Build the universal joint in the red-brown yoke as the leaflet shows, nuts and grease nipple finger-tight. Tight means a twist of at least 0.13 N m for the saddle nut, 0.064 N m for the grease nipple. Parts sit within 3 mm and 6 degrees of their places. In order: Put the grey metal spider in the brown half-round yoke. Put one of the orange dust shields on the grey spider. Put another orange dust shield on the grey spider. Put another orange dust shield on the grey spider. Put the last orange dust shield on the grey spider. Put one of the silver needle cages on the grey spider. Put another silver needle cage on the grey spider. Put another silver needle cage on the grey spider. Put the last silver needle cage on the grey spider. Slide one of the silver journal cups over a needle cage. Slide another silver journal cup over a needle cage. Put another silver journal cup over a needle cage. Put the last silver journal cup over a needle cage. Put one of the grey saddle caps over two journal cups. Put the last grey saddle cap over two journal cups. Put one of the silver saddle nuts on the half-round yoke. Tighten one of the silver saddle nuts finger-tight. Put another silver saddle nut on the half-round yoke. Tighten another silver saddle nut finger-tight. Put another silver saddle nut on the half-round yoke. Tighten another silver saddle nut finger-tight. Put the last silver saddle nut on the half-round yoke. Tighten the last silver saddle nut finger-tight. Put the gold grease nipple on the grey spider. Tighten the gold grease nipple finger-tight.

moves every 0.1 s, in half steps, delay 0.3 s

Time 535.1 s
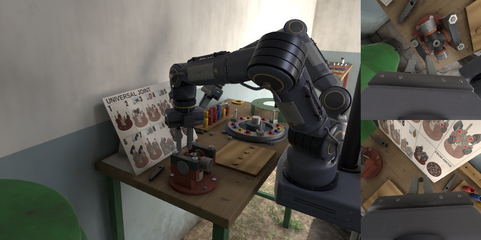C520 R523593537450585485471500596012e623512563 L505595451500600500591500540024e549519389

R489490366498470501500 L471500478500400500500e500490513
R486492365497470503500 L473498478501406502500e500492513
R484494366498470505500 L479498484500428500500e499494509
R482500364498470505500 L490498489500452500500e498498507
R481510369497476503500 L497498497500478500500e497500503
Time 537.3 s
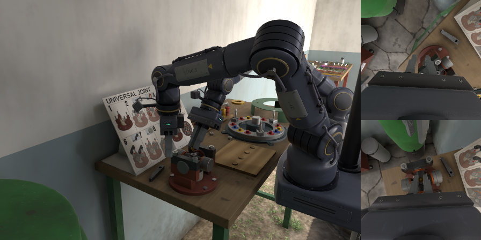C520 R513599462461583461430500571012e591521534 L494596443501600500494500600024e550514394

R504504501
R503510501
R503512501
R503512501
R503510501
R503506501
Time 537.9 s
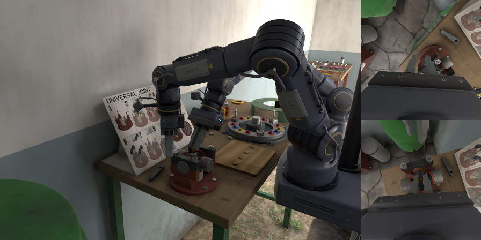C520 R513601462461583461430500571012e590522534 L494596443501600500494500600024e550513394

R504504501
R503502501
hold
hold
R503502501502500499510 L502498499501500502497
hold
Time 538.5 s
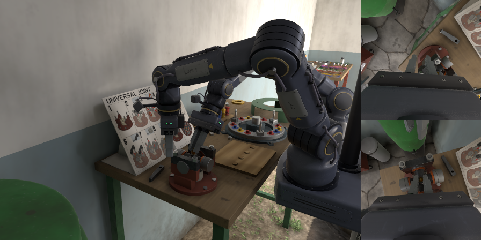C520 R513603462460583461430500571012e590522534 L494596443501600500494500600024e550513394

L503496501
hold
hold
hold
R504496501
R503490501
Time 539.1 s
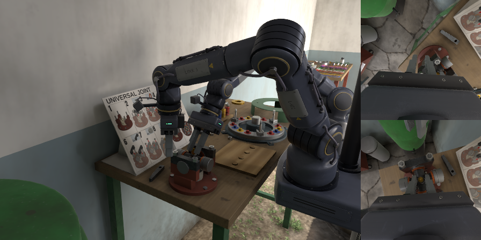C520 R513603462461584461430500571022e589523534 L494596443500600500494500600021e551513394

R503478501
R503460501
R515446512497510492500e519482510 L505498502500492500500
R529438528498524482500e530470513 L512496509500478500500
R548446553498542469500 L522492520500456500500
R568462573499558460500 L532490529500428500500
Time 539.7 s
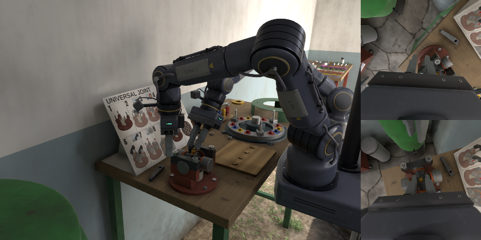C520 R513598463461584461430500572022e591521534 L494596443500600500494500600021e551513394

R583480590499568456500 L540490537500408500500e515478524
R590492598503574454500 L544488542500398500500e517478524
R590502600506576458500 L544490540500398500500
R590506598509578461500 L542492540500398500500
R590508598511578464500 L542496540500398500500
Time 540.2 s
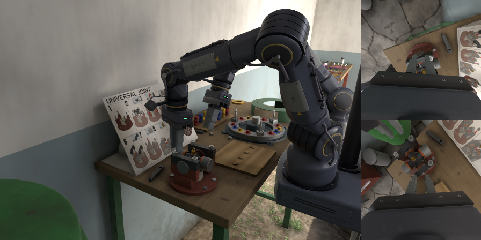C520 R528588480474593475473517595022e603510537 L501594450500600500441500581021e554509399

R587512597514578467500 L542500540500398500500
R575512582515566476500 L535510534500408500500e499494515
R553508555513546483500 L528520526500426500500e490502508
R531504534509526488500 L519524517500448500500
R514502514 L510520509501474502500
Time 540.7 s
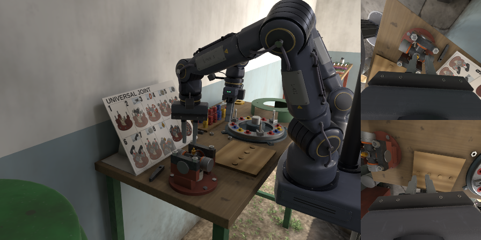C520 R550590504494600495543507590022e618501538 L511593460500600500400500506021e558503406

L505514502
L504506501502498499500
L502500499
L502498499500500500500
hold
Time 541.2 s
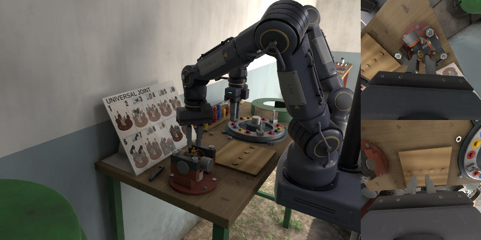C520 R556591510500600500557500582022e621499537 L514598463500600500403500475021e556504407

L503500501
L503506501
L502514499
L502522499
L503520501
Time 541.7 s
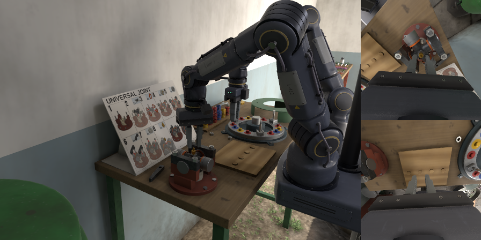C520 R556591510500600500557500582022e621499537 L514599463500600500403500474021e555504407

L503514501
L502506499
hold
hold
hold
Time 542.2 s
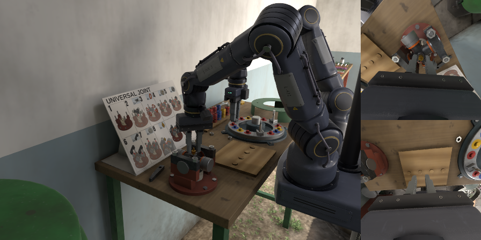C520 R556591510500600500557500582022e621499537 L514603463500600500403500474021e553506407

L503498501500500500487
hold
hold
hold
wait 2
L502498499501526502495
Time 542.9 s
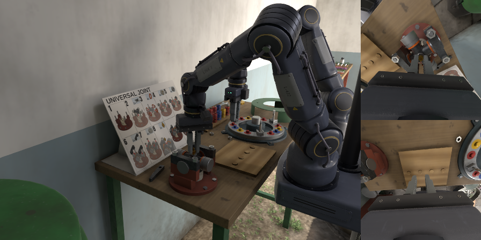C520 R556591510500600500557500582022e621499537 L514604463500600500403500474012e552506407

L502500499501574502500e492510488
L504500499500608500500
L502500499500624500500e483520481
L502500499500624500500
L502500499500624500500e482522479
L502500499500624500500
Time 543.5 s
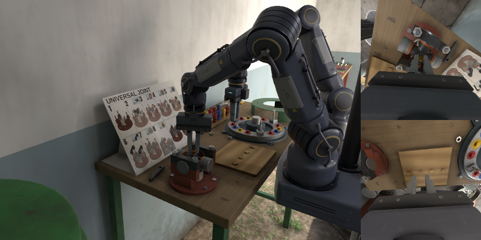C520 R556591510500600500557500582022e621499537 L514604463500600500404500527012e551507406

L503500501500622500500e481526477
L503498501501624502500
L503498501500622500500e479530476
L503498501500624500500
L503498501500622500500e477536476
